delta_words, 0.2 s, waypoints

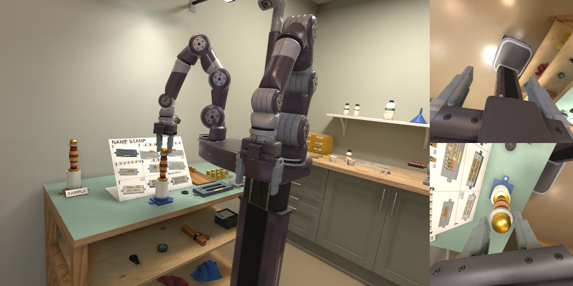R -209 250 1094, 1 100 0, 96 -1 -29, 42. L 134 216 630, 1 100 1, -82 0 58, 94. Base. Camera 1363, 2 18 98, 100 -10 0

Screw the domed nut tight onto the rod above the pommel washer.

R right 0 ccw 28 L right 0 B500500500
